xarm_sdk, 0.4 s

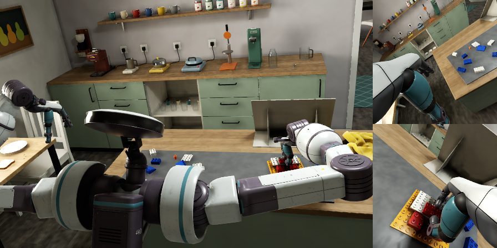R 747 -468 46, -1 2 -100, 97 24 0, 14, tips 25 34 134, 26 80 136, 9 56 78. L 361 459 395, 0 0 -100, -100 1 0, 119, tips 21 14 152, 30 -130 154, 6 -130 154. Base. Camera -707 -503 962, 85 31 -42, 28 -95 -13
right.set_servo_cartesian([746.6, -468.2, 46.2, -179.8, -1.2, 104.0])
right.set_gripper_position(97)
right.move_thumb(25.1, 33.9, 133.8)
right.move_index(25.9, 79.6, 135.8)
right.move_middle(8.6, 56.3, 78.4)
left.set_servo_cartesian([360.8, 459.1, 394.8, -179.8, -0.1, -90.4])
left.set_gripper_position(850)
left.move_thumb(21.4, 13.5, 151.9)
left.move_index(29.9, -129.6, 153.6)
left.move_middle(5.8, -130.1, 154.5)
base.move(0.0, 0.0, 0.0)

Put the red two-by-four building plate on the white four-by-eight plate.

right.set_servo_cartesian([746.5, -468.2, 46.3, -179.8, -1.2, 104.2])
right.set_gripper_position(127)
right.move_thumb(25.0, 30.7, 133.7)
right.move_index(25.4, 82.8, 135.8)
right.move_middle(8.6, 55.8, 78.8)
left.set_servo_cartesian([361.3, 458.8, 394.8, -179.8, -0.1, -90.5])
